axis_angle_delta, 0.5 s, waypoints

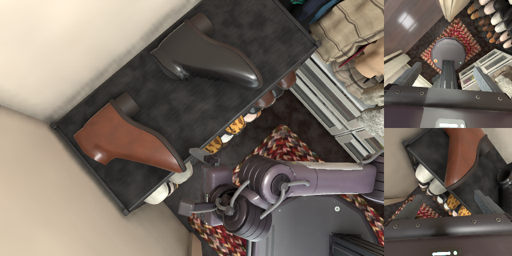R 506 -275 1033, 45 -29 -85, 4 -94 34, 110. L 295 33 1170, 0 0 -100, 0 -100 0, 110. Camera 508 -280 1912, 1 -12 -99, -100 -7 -1

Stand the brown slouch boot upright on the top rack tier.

right position: 8.3 -6.2 1.9; rotation: 0.75 -0.32 -0.58 25.6
left position: 0.0 0.0 0.0; rotation: -0.78 -0.62 0.05 0.1
